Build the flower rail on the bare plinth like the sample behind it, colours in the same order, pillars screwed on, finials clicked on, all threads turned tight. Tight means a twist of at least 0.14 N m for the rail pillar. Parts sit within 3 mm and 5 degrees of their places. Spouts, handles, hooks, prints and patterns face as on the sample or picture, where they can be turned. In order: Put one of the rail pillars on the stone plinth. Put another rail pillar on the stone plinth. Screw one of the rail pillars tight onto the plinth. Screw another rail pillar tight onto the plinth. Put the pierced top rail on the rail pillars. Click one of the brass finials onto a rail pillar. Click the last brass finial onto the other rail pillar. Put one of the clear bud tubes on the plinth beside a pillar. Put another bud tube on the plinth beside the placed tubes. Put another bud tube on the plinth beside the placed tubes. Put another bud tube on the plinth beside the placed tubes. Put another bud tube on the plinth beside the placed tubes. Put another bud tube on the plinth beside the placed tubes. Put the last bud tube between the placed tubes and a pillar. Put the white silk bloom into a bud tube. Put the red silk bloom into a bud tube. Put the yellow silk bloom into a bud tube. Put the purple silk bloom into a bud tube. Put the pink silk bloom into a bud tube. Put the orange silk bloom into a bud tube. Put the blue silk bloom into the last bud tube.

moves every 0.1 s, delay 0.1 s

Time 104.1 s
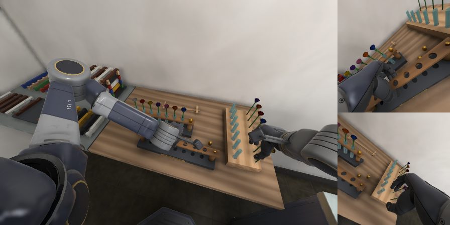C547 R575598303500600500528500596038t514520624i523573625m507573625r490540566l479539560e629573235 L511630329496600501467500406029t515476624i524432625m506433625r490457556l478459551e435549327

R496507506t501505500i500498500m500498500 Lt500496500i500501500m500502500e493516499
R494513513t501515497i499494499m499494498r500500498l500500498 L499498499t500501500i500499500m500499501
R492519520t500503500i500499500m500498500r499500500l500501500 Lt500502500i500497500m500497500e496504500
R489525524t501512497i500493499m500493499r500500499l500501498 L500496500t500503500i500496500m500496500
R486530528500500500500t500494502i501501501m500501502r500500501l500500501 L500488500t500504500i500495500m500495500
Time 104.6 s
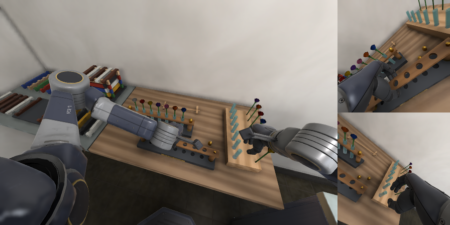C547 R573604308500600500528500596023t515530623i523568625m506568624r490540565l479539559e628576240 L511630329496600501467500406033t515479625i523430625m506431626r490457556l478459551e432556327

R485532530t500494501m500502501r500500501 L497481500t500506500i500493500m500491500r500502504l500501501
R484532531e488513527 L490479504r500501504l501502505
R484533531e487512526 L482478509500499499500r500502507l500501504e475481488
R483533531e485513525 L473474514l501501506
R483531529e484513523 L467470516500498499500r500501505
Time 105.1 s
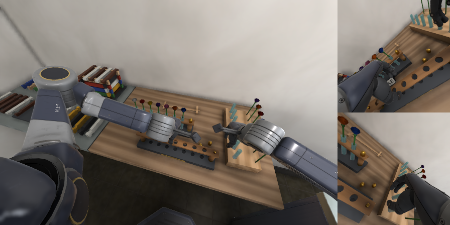C547 R565621325500600499528501596029t515525624i524569626m506569625r490540566l479539560e622582254 L507621332497600501468500405048t515485625i523422625m506421626r490459561l478460554e425550324

R485528525 L465467517499497498500r500500502l501501504e454491469
R488523521 L465467516499498498500r500500502l500500502e457501467
R491517516 L469469514500498499500e465503471
R493512510 L475473511500498499500e476509478
R497506504 L482480508e485509485
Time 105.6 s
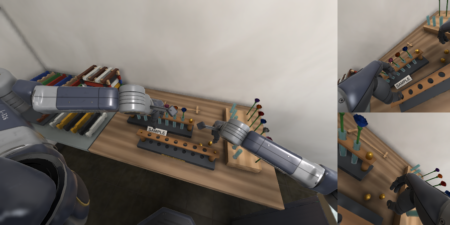C547 R558636339500600500528500596029t515525624i524569626m506569625r490540566l479539560e614588265 L488602341500600500472500404049t515485625i523422625m506421626r490460566l479461560e401546305

L488486506
L493493503
hold
hold
hold
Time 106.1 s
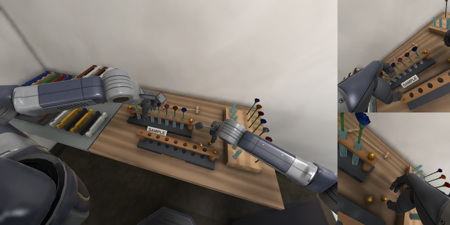C547 R558637339500600500528500596029t515525624i524569626m506569625r490540566l479539560e613589265 L483598344500600500472500404049t515485625i523422625m506421626r490460566l479461560e398547302

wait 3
L501499498
hold
L501500499
hold
hold
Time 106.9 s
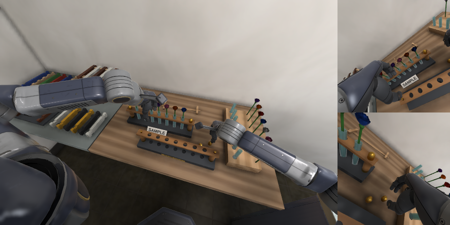C547 R558637339500600500528500596029t515525624i524569626m506569625r490540566l479539560e613589265 L484598344500600500472500404049t515485625i523422625m506421626r490460566l479461560e398547302

R500500499
R501504499
R501509499500499500500
R501515499
R500519499
R500519499
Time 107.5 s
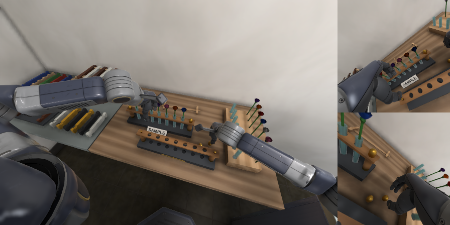C547 R558641339500600500527500596029t515525624i524569626m506569625r490540566l479539560e613591264 L484598344500600500472500404049t515485625i523422625m506421626r490460566l479461560e398547303

R500516499t500504500i500495500m500496500
R500512499i500494500m500495500
R500508498t500504500i500494500m500495500
R500503499t500504500i500494500m500495500
Ri500494500m500495500
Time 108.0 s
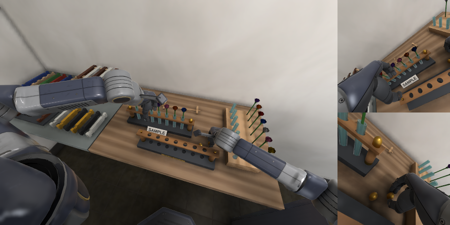C547 R558650339500600500527500596019t515529624i524563626m506564625r490540566l479539560e611595262 L484598344500600500472500404049t515485625i523422625m506421626r490460566l479461560e398547302

Rt500503500i500494500m500495500
Rt500499500i500498499m500495500
Rm500495500
Rt500503499i499496499m500499499
R500498499t500509498i499494499m500499498r500500499l500500499
